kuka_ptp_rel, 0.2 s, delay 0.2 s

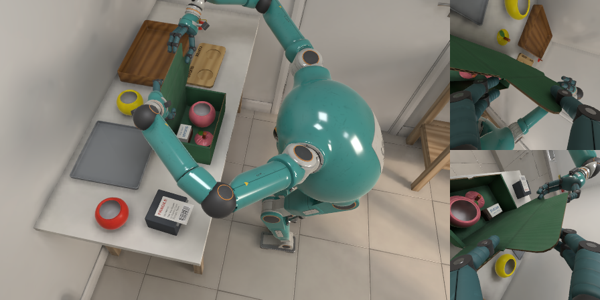R joints 127 81 -71 89 146 -64 -30, 566 -109 1094, 10 84 -53, 35 47 81, 84, tips 0 -51 145, 12 50 147, -12 50 147. L joints 135 82 -82 90 -29 62 -32, 557 104 1090, 9 -83 -55, 36 -49 79, 84, tips 0 51 146, 12 -50 147, -12 -50 146. Torso joints 331. Base. Camera 224 862 1968, 9 -56 -82, -98 -20 3

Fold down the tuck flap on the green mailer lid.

R: PTP_REL {A1 -3.02, A2 2.50, A3 2.82, A4 4.45, A5 -0.15, A6 3.53, A7 -7.27}
R: GRIP(84.7)
L: PTP_REL {A1 -2.54, A2 2.80, A3 2.28, A4 4.85, A5 -0.53, A6 -3.90, A7 -7.05}
L: GRIP(84.6)
